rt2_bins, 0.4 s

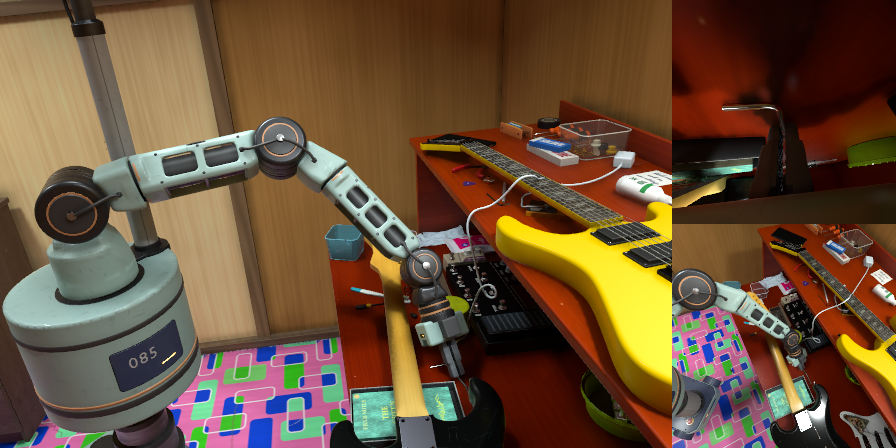R 651 361 -4, 52 -26 -81, 45 89 0, 4. Camera 1031 -352 704, -62 67 -41, 76 65 -10

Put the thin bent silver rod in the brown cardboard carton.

0 127 128 132 128 128 128 255
